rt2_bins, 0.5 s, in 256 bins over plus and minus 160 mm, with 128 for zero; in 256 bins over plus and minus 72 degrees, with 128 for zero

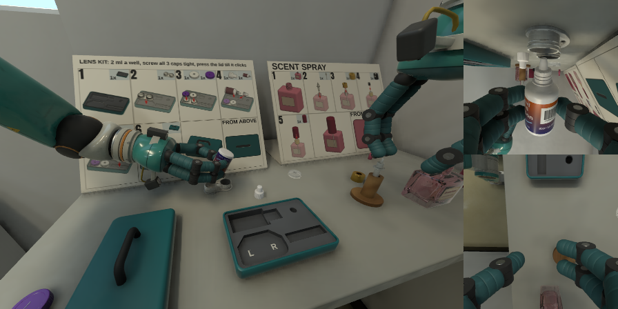R 313 -289 131, -1 0 -100, 100 6 -1, 32, tips 0 -25 145, 12 24 147, -12 24 147. L 464 -63 66, -13 -95 -27, 99 -14 0, 26, tips 0 22 145, 12 -21 146, -12 -21 147. Base. Head -14 26. Camera 194 -23 216, 87 -22 -44, -25 -97 0

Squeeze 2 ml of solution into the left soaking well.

0 128 128 128 128 128 128 190 128 128 128 128 128 128 128 128 128 128 128 128 128 128 128 232 128 128 128 128 128 128 128 128 128 128 128 128 128 128
